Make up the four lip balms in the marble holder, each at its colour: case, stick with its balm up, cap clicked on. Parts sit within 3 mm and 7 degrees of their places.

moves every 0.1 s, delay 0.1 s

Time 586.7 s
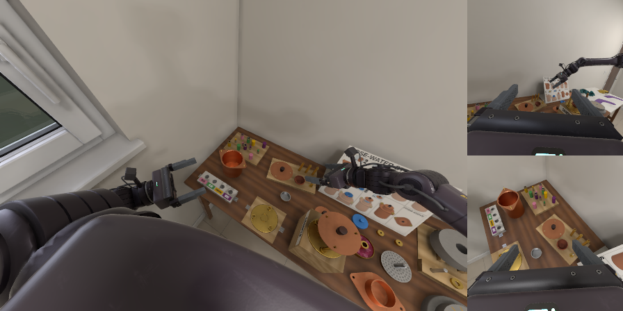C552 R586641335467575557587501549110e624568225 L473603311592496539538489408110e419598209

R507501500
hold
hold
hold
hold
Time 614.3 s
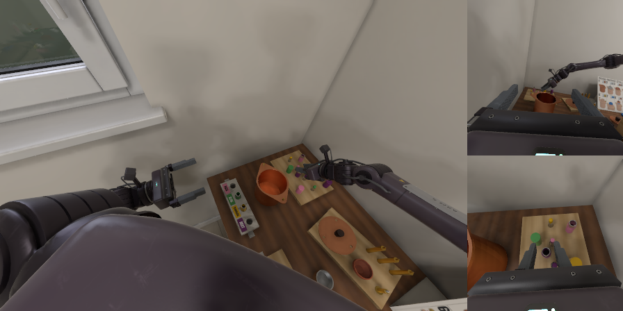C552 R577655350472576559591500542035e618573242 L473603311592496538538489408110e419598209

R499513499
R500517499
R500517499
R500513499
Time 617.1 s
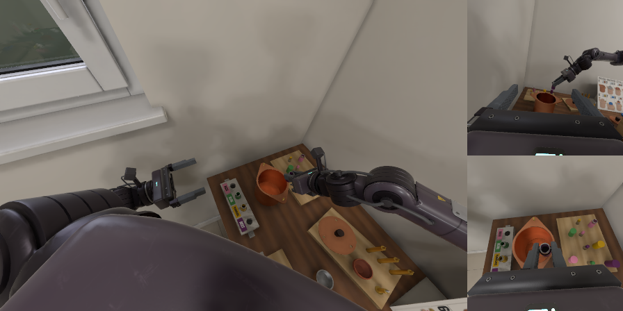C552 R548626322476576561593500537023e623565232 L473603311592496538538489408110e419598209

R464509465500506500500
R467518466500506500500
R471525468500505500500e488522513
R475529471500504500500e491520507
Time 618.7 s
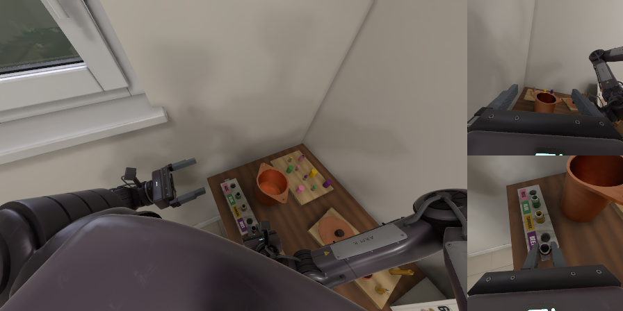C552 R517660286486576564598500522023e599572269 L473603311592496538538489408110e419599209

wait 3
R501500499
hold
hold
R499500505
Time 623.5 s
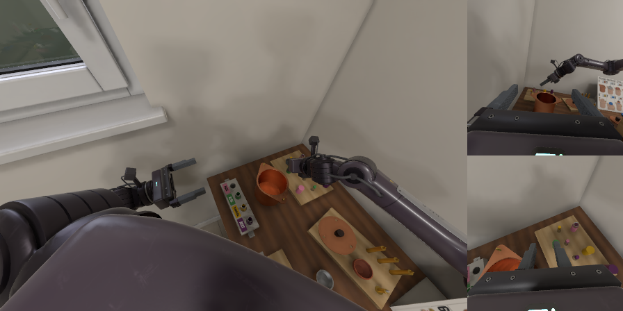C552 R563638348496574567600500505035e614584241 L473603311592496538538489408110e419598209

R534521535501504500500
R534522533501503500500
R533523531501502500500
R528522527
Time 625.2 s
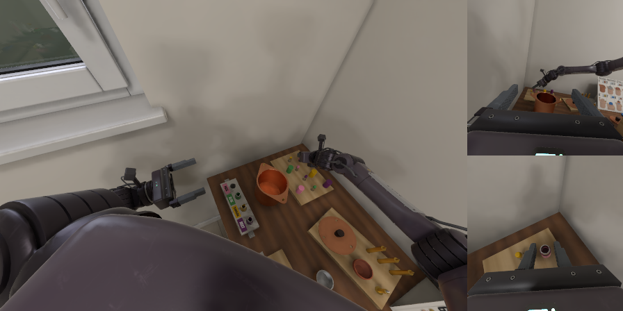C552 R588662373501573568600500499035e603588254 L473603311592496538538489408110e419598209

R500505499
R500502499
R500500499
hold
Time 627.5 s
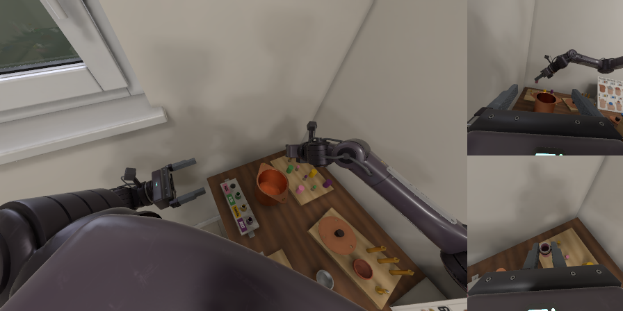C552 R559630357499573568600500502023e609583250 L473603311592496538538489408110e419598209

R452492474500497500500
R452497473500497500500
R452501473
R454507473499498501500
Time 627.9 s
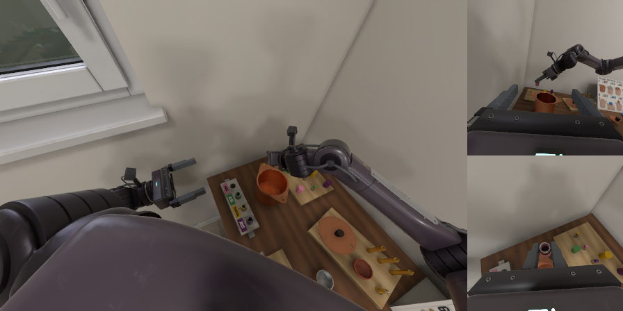C552 R538626346496573568600500507023e604586255 L473603311592496538538489408110e419598209

R455512473499497500500
R458520473500498500500
R461526475
R465532476
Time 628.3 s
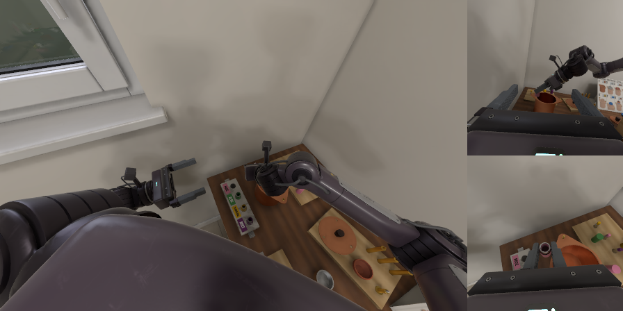C552 R518632335493573567600500510023e595592259 L473603311592496538538489408110e419598209

R469535478500499500500
R474532481
R479527485
R486518490
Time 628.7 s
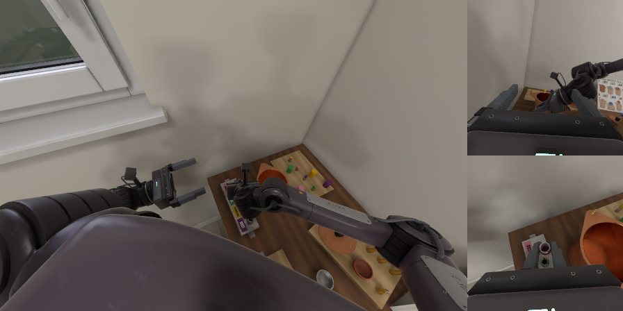C552 R504647325493574567599500510023e590593263 L473603311592496538538489408110e419599209

R491510493
R496504496
R500501498
hold
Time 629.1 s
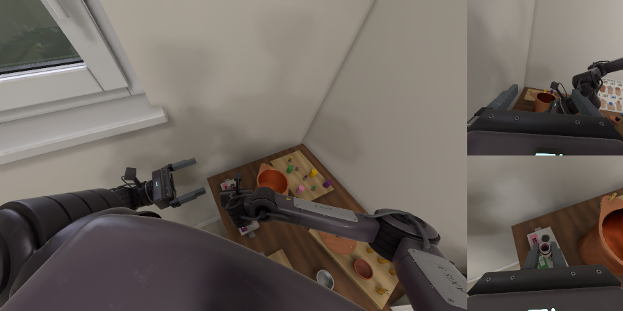C552 R499653323493574567599500511023e587592266 L474603311592496538538489408110e419598209

hold
R499502507
R498505515
R498509520
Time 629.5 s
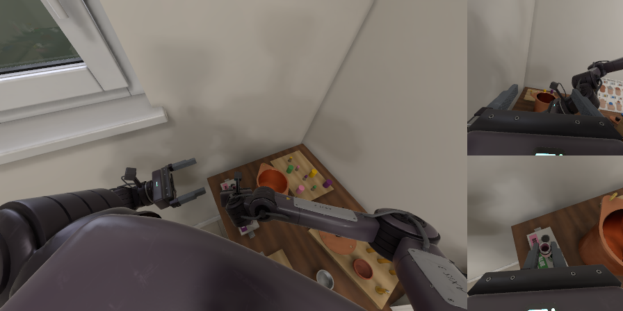C552 R499653324493574567599500511023e586592267 L474603311592496538538489408110e419599209

R498511521
R499512517
R500512511
R500511505
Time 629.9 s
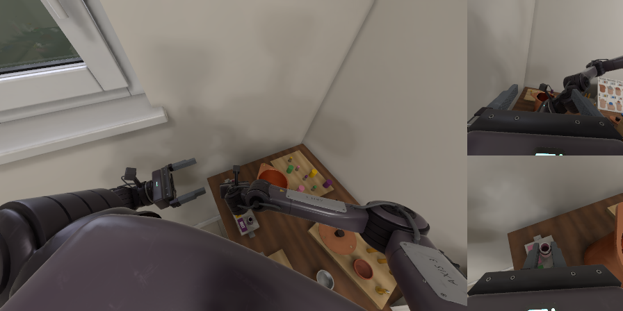C552 R498658333493574567599500511023e583590270 L474603311592496538538488408110e419598209

R500509502
R500508500
R500508499
R500507499
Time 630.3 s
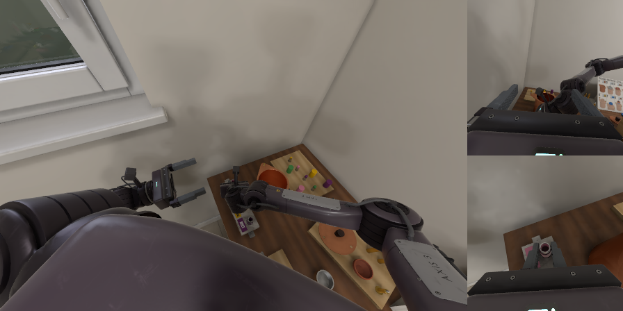C552 R498663335493574567599500511023e581589271 L474603311592496538538489408110e419598209

R501507499
R501506499
R501504498
R500502498
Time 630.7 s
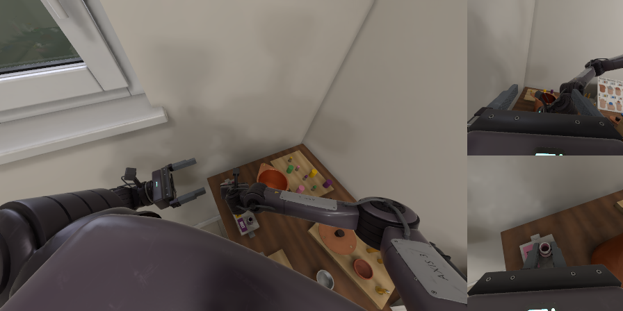C552 R498666335493574567599500511023e580589272 L474603311592496538538489408110e419598209

hold
hold
R500501499499500500512
hold
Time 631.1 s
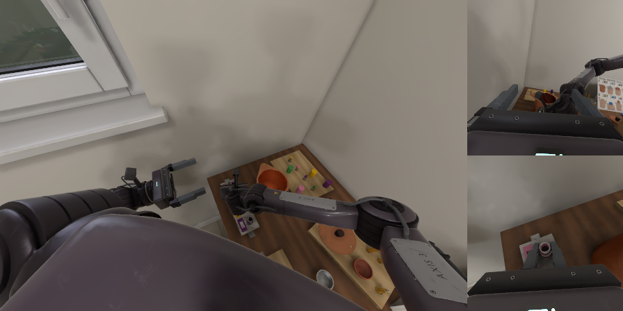C552 R498666335493573568599500510023e579589272 L474603311592496538538489408110e419599209

hold
hold
hold
hold
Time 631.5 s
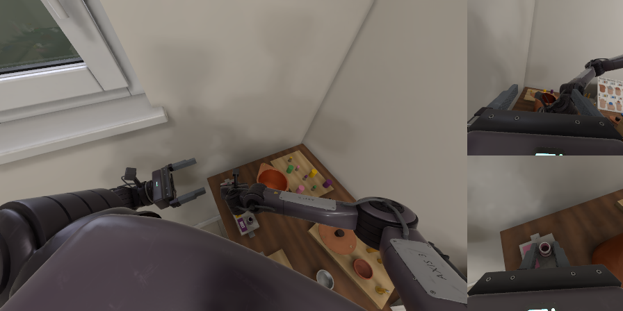C552 R498667335493574567599500510035e579590272 L474603311592496538538489408110e419599209

R501498498
R501492498
R501484499
R502471499500499500500
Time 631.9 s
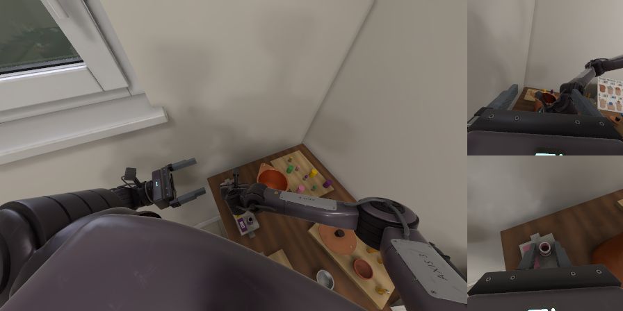C552 R498666335493574567599500510035e580590272 L474603311592496538538489408110e419598209

R506460499500498500489
R515455500500496500500
R524456501500495500500
R532460503500495500500
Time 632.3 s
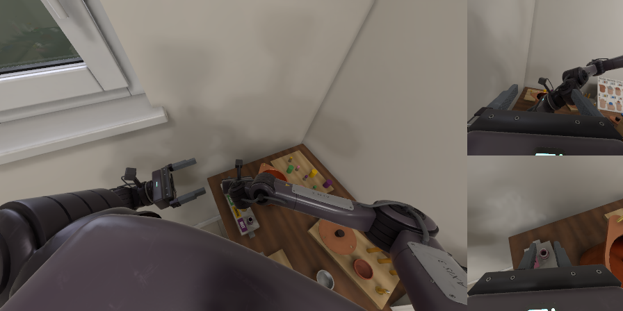C552 R501650335490574567599500514035e587588269 L474603311592496538538488408110e420598209

R537466505500496500500
R541473507500496500500
R545479510500496499500
R547485512500495499500
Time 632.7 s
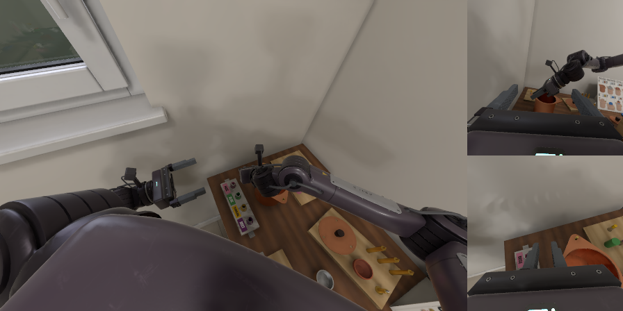C552 R517635337486574566598500521024e600582262 L473603311592496538538489408110e419598209

R547491514500495500500
R548498515500494500500
R548503515499492500500
R547510515499491500500
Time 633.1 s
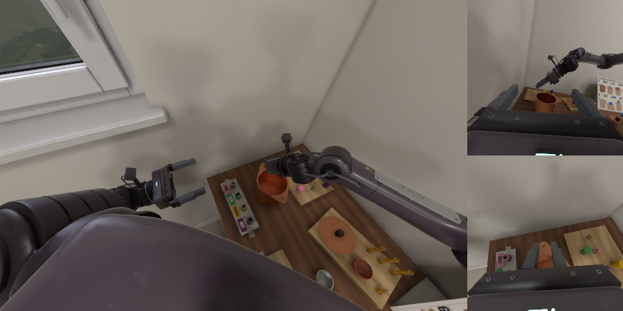C552 R538631344481574564596500529024e612575252 L473603311592496538538489408110e419598209

R544516514500490500500
R542522512500490500500
R540526512500491500500
R539529512500493500500
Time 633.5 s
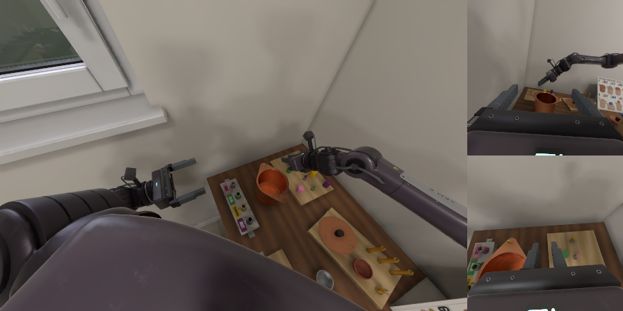C552 R557638351472575560590500543024e616573245 L473603311592496538538489408110e419598209

R536529512500495500500
R530526511500497500500
R524522509500498500500
R516515505500498500500
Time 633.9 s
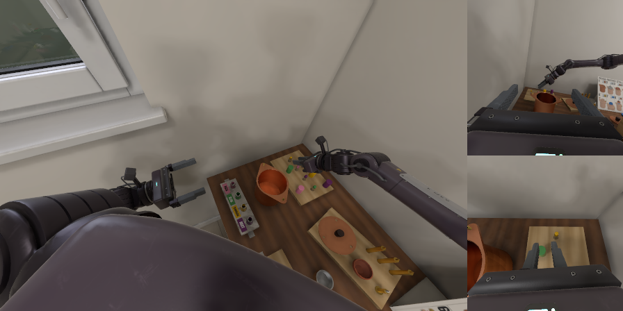C552 R573651356467575557586500550024e615575247 L473603311592496538538489408110e419598209

R510508503
hold
hold
hold
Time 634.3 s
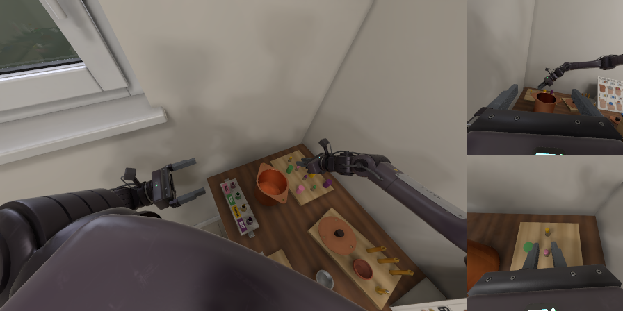C552 R578655358465575557585500552024e613576249 L473603311592496538538489408110e419598209

R500499499
R500500499
R500507500
R499515500
R500520499
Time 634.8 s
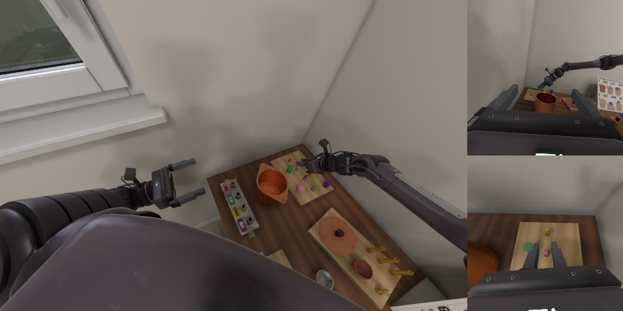C552 R578657358465575557586500552024e613577249 L473603311592496538538489408110e419598209

R500520499
R500516499
R499511499
R499506499
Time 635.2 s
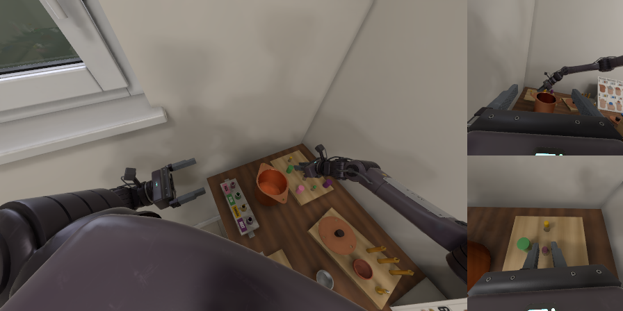C552 R579665358465575557585500552024e610581251 L473603311592496538538489408110e419598209

R500502499
R500500499
hold
R500499499500500500487
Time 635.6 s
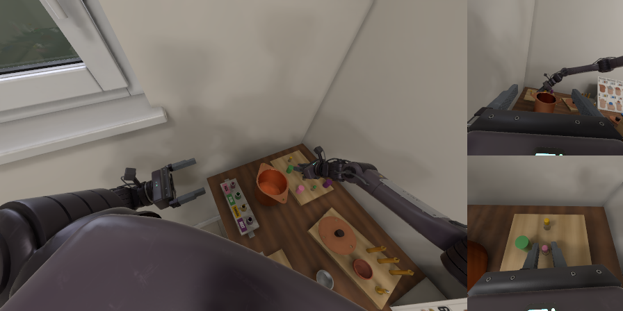C552 R578667358465575557586500552024e609582251 L473603311592496538538489408110e419598209

hold
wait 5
R500499499500500500497
hold
hold
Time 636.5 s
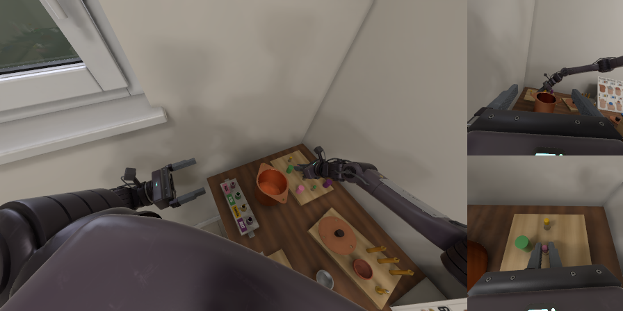C552 R579667358465575557586500552013e609582251 L473603311592496538538489408110e419598209

R499492499
R499483499
R499471499
R495462497500501500500
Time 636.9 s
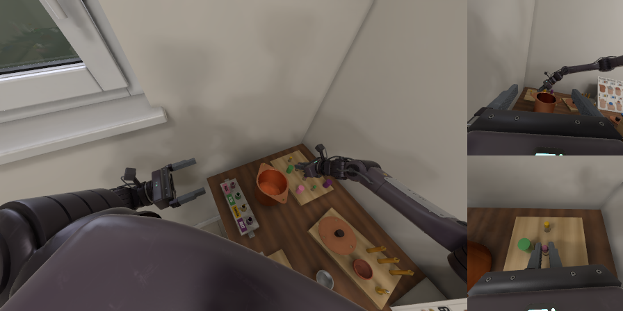C552 R578662358466575557586500552013e610580250 L473603311592496538538489408110e419598209

R486458493500503500500
R476458489500503500500
R469459488500504500500
R463462486500504500500
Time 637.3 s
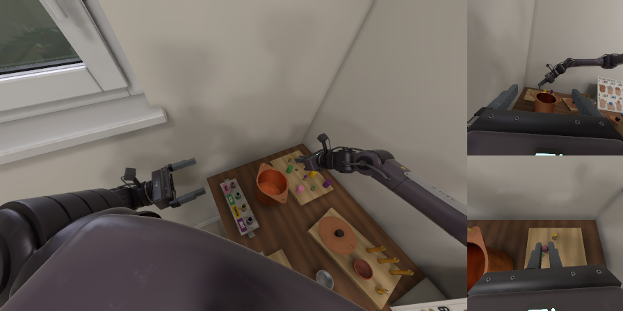C552 R571644355468575558588500548013e616574246 L473603311592496538538489408110e419598209

R460467485500504500500
R458471485500504500500
R455477485500504500500
R452482484500505500500
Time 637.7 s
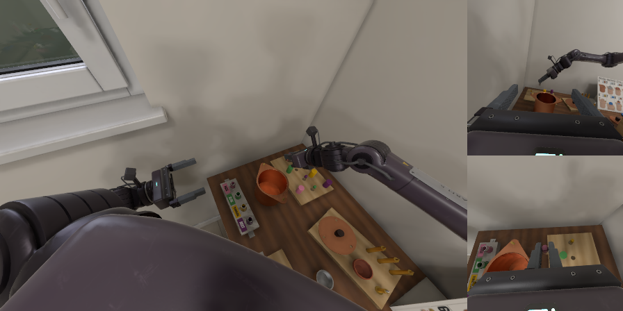C552 R553630349472575560591500542013e617571246 L473603311592496538538489408110e419598209

R451489483500506500500
R450496481500505500500
R452506479499505500500
R454513479500506500500
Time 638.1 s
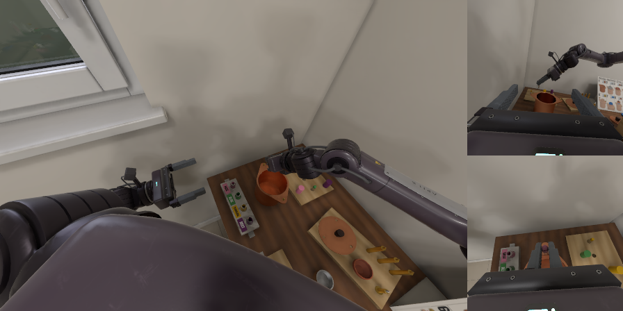C552 R532627342477575562594500535013e612573254 L473603311592496538538489408110e419598209

R457521479500505500500
R460528479500505500500
R464532479500505500500
R467534480500504500500
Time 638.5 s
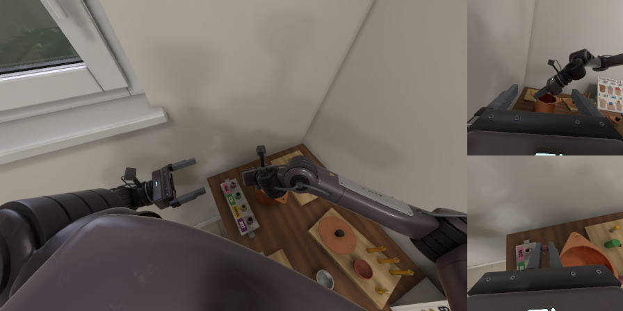C552 R513637333482575564596500527013e601581262 L473603311592496538538489408110e419598209

R473532483500503500500
R479526486500503500500
R486518489
R492511493
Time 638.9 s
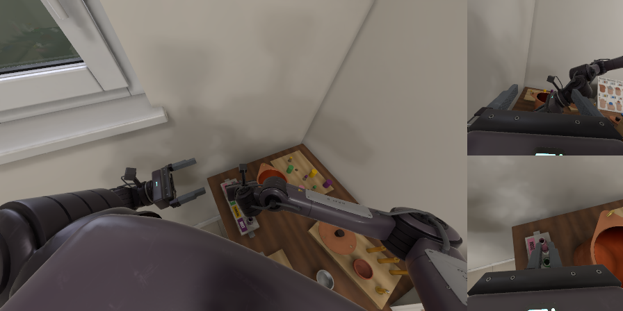C552 R502650326486575564598500522013e592588265 L473603311592496538538489408110e419598209

R497505496
R500501498
hold
hold
hold
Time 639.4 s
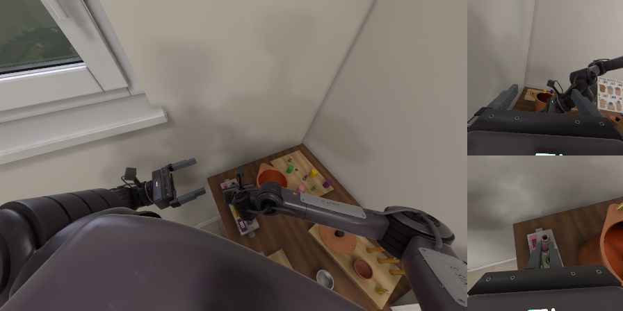C552 R500653325486575564598500522013e590589266 L474603311592496538538489408110e419598209

R499500505
R497500512
R496501516
R496502517
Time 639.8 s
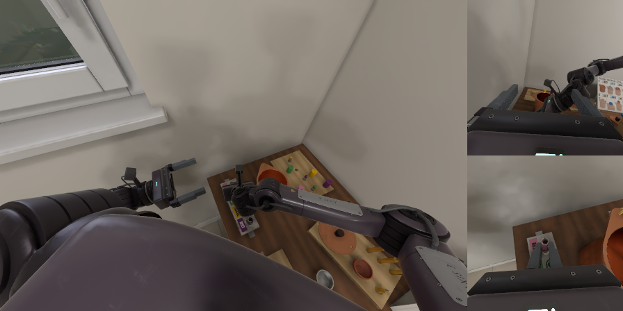C552 R499653329486575564598500522013e588589267 L473603311592496538538489408110e419599209

R497502514
R498501509
R499501504
R500501501
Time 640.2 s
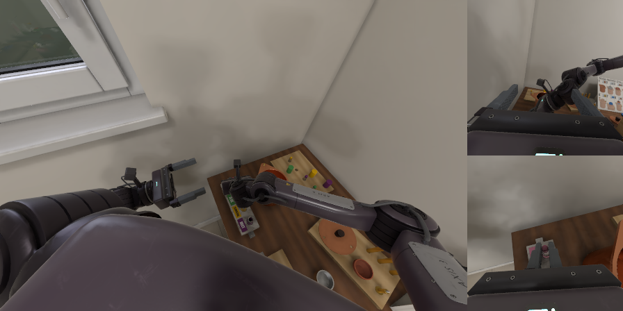C552 R498654335486575564598500522013e585589269 L474603311592496538538489408110e419598209

R500504499
R500506499
R500508499
R501508499
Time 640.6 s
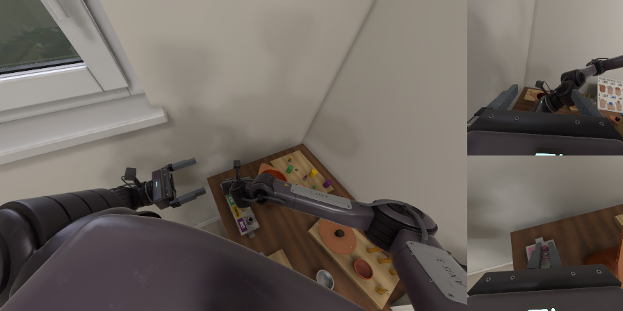C552 R498656335486575564598500522013e585588270 L474603311592496538538489408110e419598209

R501508499
R501507499
R501504499
hold
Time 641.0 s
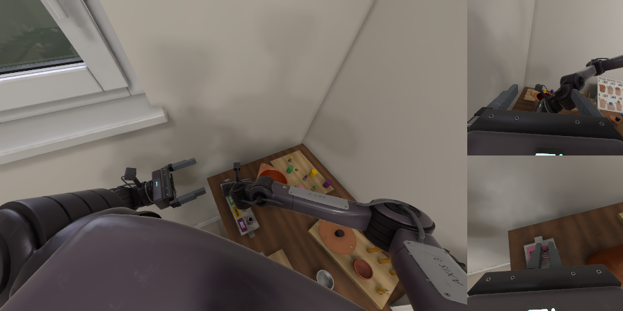C552 R498660335486575564598500522013e584588270 L474603311592496538538489408110e419598209

hold
R500501498500501500511
hold
hold
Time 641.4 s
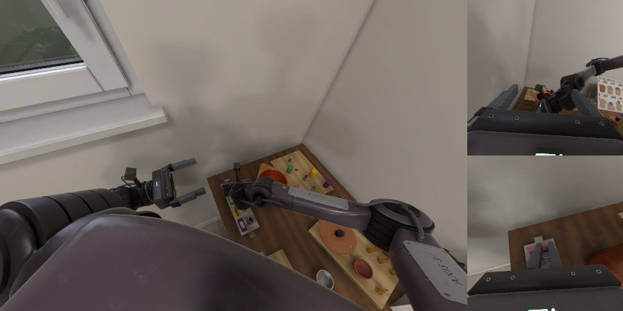C552 R498660335486575565598500521013e584589270 L474603311592496538538489408110e419599209

hold
hold
hold
R501495499
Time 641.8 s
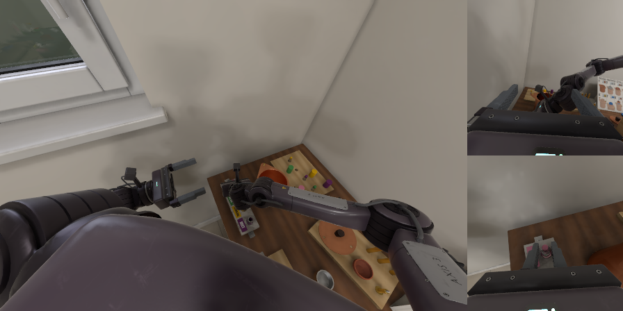C552 R498660335486575565598500521024e584589270 L474603311592496538538489408110e419598209

R501489499
R502480499
R504469499
R512463500
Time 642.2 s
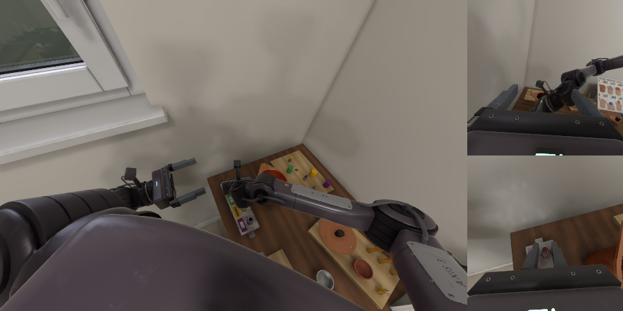C552 R498654335486575564598500521024e585589270 L474603311592496538538489408110e419598209

R524462502
R535465503500501500500
R541470504
R545476505500501500500
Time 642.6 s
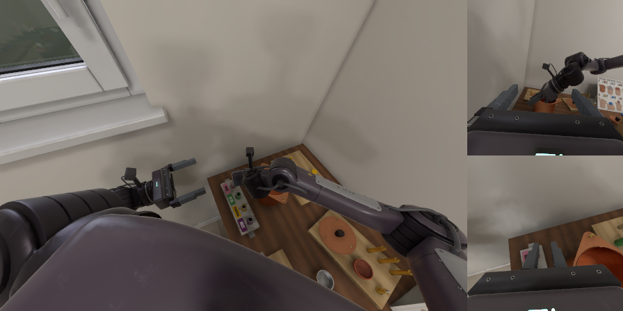C552 R510638336486575565598500520024e592587266 L474603311592496538538489408110e419598209

R547481505499502500500
R549487504
R550493505
R550499505
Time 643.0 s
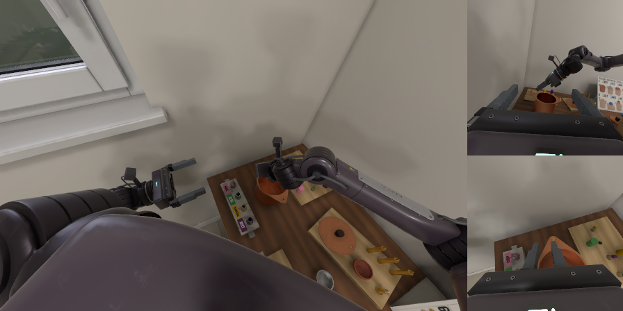C552 R531631339488576564598500519024e605581258 L473603311592496538538489408110e419598209

R550503506500501500500
R549509506
R548514506
R546519505
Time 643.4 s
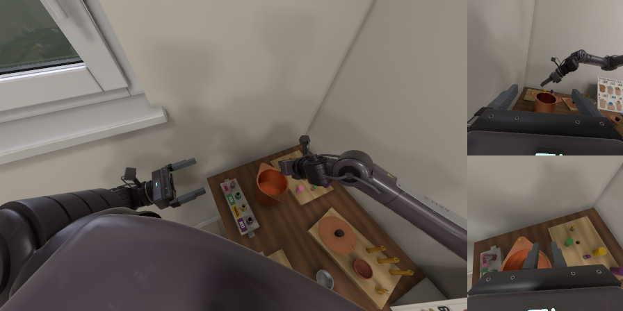C552 R553634342488576564598500518024e615577245 L473603311592496538538489408110e419598209

R544524504
R542527502
R540528502500501500500
R535527502
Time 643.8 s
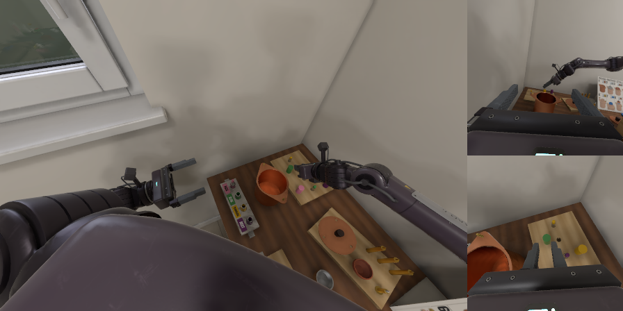C552 R572645344488576564598500518024e619577236 L473603311592496538538489408110e419598209

R529523501
R521518500
R514511500
R507505500
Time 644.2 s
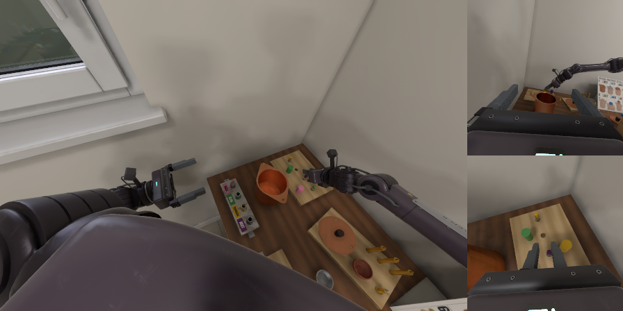C552 R584655345488576564599501517024e619578233 L473603311592496538538489408110e419598209

hold
hold
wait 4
R499499500
hold
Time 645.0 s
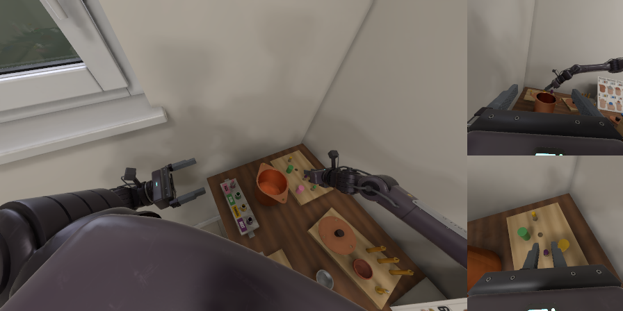C552 R585655345489576564599500517024e619579233 L473603311592496538538489408110e419598209

hold
hold
R499507499
R499515499
